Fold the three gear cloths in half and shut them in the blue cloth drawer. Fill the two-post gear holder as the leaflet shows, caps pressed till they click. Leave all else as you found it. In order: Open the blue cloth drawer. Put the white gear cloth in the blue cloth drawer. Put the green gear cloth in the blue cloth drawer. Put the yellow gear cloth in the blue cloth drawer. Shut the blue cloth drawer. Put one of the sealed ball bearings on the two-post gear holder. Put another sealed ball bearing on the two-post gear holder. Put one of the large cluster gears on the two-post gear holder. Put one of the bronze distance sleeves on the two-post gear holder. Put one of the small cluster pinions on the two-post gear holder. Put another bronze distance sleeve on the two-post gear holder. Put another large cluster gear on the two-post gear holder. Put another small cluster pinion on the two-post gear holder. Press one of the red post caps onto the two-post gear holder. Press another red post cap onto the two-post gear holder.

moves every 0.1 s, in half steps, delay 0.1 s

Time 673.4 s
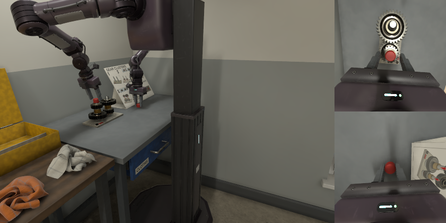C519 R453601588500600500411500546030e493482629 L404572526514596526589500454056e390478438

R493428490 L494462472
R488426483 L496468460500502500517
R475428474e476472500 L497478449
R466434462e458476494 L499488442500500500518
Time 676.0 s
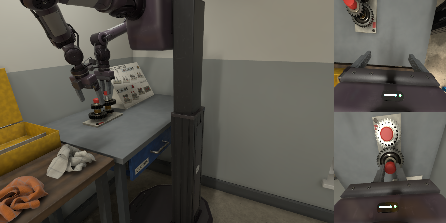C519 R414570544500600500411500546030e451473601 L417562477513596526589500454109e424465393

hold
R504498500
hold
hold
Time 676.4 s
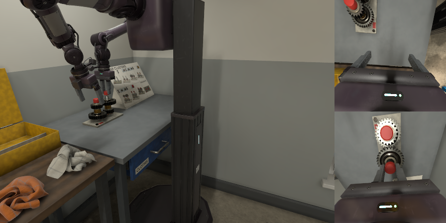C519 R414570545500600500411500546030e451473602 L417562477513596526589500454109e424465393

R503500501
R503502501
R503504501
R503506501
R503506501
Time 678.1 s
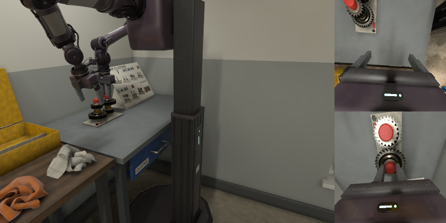C519 R414575545500600500411500546030e451476601 L417562477513596526589500454109e424465393

hold
hold
hold
hold
R503500501
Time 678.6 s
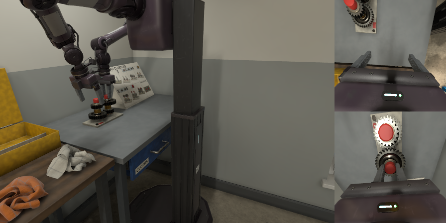C519 R414575545500600500411500546030e451476601 L417562477513596526589500454109e424465393

R503506501
R503510501
R503514501
R503518501
hold
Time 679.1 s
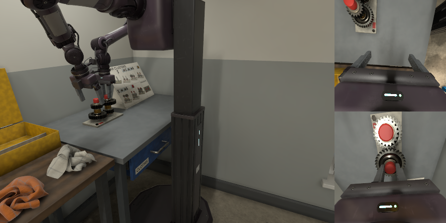C519 R414575545500600500411500546030e451476600 L418562477513596526589500454109e424465393

hold
R503520501
hold
R503516501
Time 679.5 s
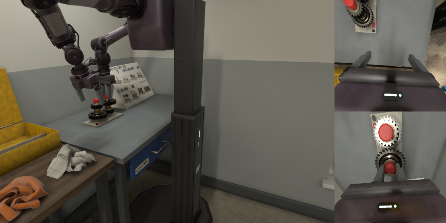C519 R414576544500600500411500546030e451476600 L418562477513596526589500454109e424465393

hold
R503518501
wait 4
R503498501
hold
hold
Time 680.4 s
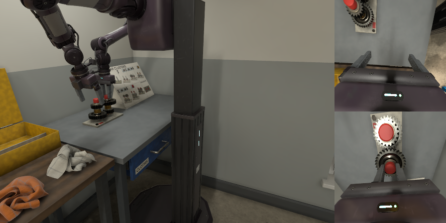C519 R414576544500600500411500546030e451476600 L417563477513596526589500454109e424465393

hold
hold
hold
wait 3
R503494501
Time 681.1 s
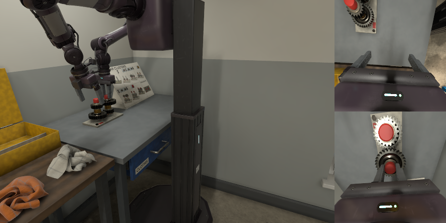C519 R414576544500600500411500546030e451476601 L417562477513596526589500454109e424465393

R503492501
hold
hold
hold
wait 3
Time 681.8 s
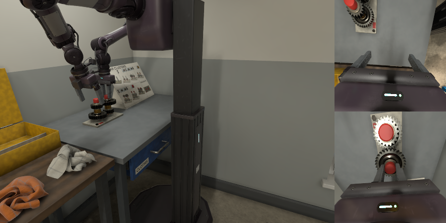C519 R414576544500600500411500546030e451476601 L417562477513596526589500454109e424465393

hold
R503498501
hold
hold
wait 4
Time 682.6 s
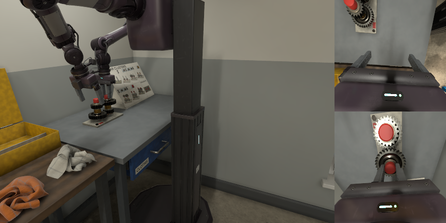C519 R414576544500600500411500546030e451476601 L417562477513596526589500454109e424465393

hold
hold
hold
hold
hold
R503498501500500500526
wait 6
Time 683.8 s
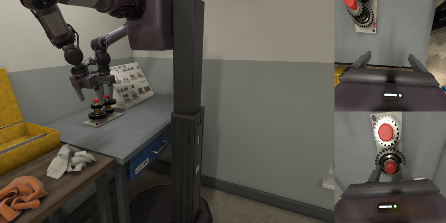C519 R414575545500600500411500546056e451476601 L417562477513596526589500454109e424465393

hold
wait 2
R503484503
R504468505
R508456508
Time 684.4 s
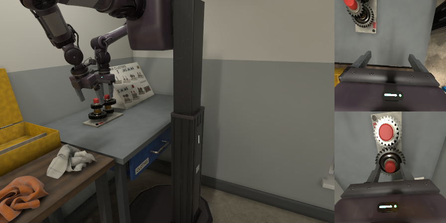C519 R414573545500600500411500546056e451476601 L417562477513596526589500454109e424465393

R514452513500500500511e504462514
R527460523
R543474534500500500523
R554486540
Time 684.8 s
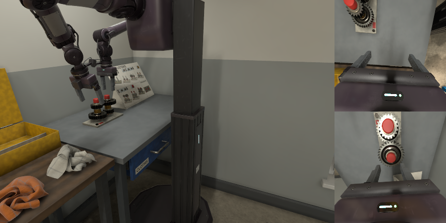C519 R418564549500600500411500546056e454469606 L417562476513596526589500454109e424465393

R560492544500500500534
R561494545
R561494545500500500515
R561498545e554492540
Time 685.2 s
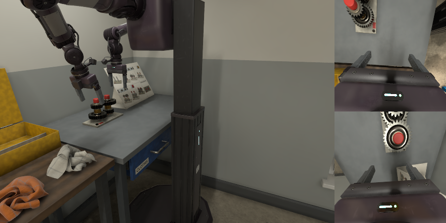C519 R431563558500600500411500546098e464468616 L417562477513596526589500454109e424465393

R560500542500500500506e552488534
R551500537e549494529
R544502531499498498503
R532500523
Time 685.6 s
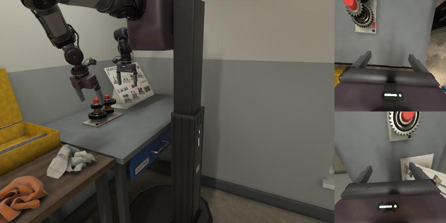C519 R442562567499600500411500546110e476466625 L417562477513596526589500454109e424465393

R522500515
R512500508
hold
hold
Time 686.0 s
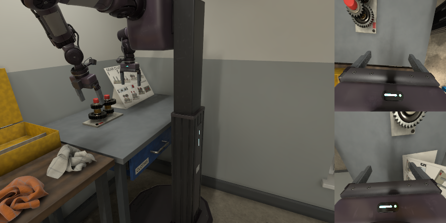C519 R446563570500600500411500545110e482466627 L417562477513596526589500454109e424465393

hold
B497500500
B489500500
B476500500
B464500500
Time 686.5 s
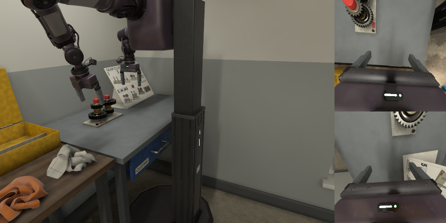C519 R447563569501600500411501545110e483466627 L418563476514596526589500454109e426465392

B453500500
B445500500
B440500500
B438500500
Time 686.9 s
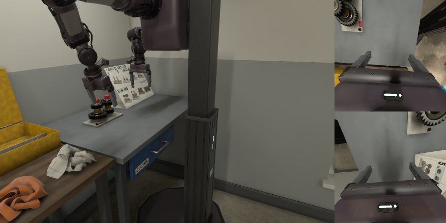C519 R465563560500600500411500545110e501466618 L437562467513596526589500454109e444464383

B438500500
B440500500
B444500500
B452500500
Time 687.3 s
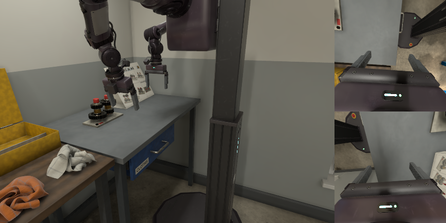C519 R489563547500600500411500545110e525466605 L461562454513596526589500454109e467465371

B461500500
B472500500
B484500500
hold
